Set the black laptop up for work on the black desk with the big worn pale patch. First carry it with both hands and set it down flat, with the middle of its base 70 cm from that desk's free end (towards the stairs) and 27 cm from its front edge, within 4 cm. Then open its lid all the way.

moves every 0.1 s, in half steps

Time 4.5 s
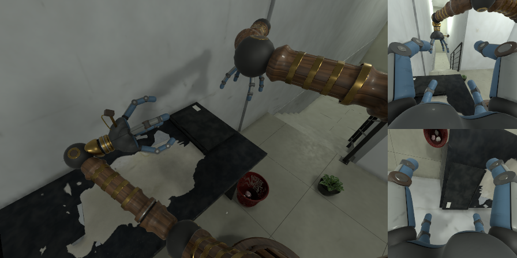C547 R563644464486598485402485489195t500390679i609500679m500609679r391500679e543559375 L471617372588492548526425439140t500580679i580500679m500420679r420500679e497649282

R464514508500508503500 L502488506497528500500e419456487
R464514508500506503500 L502488509497526500500e418448492
R464514508499506501500 L504490510499526501500e418438495
R467514508499506501500 L505492512497526503500e419430502
R470512508499506501500 L505494514496522504500e427426508
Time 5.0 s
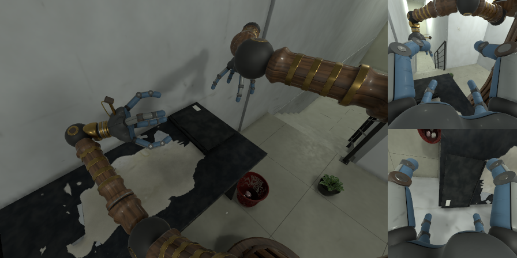C547 R552648466485598484401484495195t500390679i609500679m500609679r391500679e544561376 L472615374597493524510423436140t500580679i580500679m500420679r420500679e476635280

R474510507500504503500 L506496516496520504500e435420517
R477510504500504503500 L507496517497520505500e439410525
R481510503499504501500 L507498520498516507500e451414532
R484508503499504501500 L506504524498510507500e472426541
R487504503 L508508527497506508500e485434543
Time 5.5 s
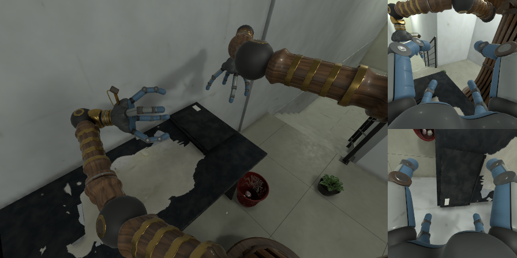C547 R546651468483597483402483499195t500390679i609500679m500609679r391500679e544563377 L472616379600498509504422437140t500580679i580500679m500420679r420500679e462615285

R489504502500504503500 L512510529497506508500e490430549
R489506502 L512510529497506508500e495426555
R487506503500502500500 L510510529498504510500e502422562
R483508505499504501500 L509516537498500513500e517430570
R477510504499506501500 L514526552496496517500
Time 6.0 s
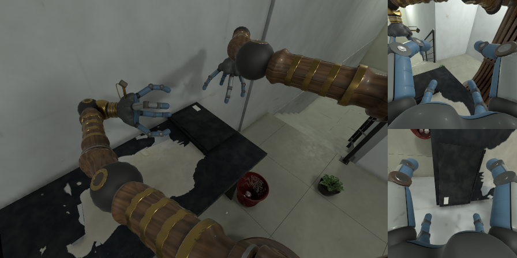C547 R541653469481597483402482503195t500390679i609500679m500609679r391500679e545564378 L474621390600507506509421439140t500580679i580500679m500420679r420500679e461597297

R476514506499506501500 L517534562496492520500
R473514505499504501500 L524542569496486522500
R471516507499506501500 L528550574496480525500
R471514507 L528554574497476527500
R473514505500504503500 L525556571495474528500
